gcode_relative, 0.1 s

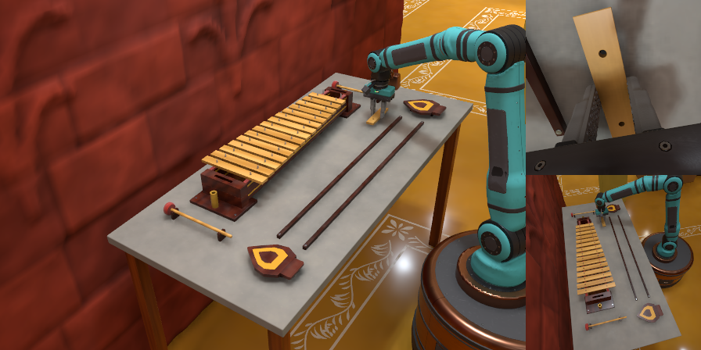R 437 -555 785, 0 0 -100, 88 -47 0, 29. Base. Camera 643 1367 1800, 11 -82 -56, -99 -10 -5

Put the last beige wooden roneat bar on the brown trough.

G91 G1 X7.5 Y-1.3 Z17.9 A0.0 B0.0 C3.3 S0.0
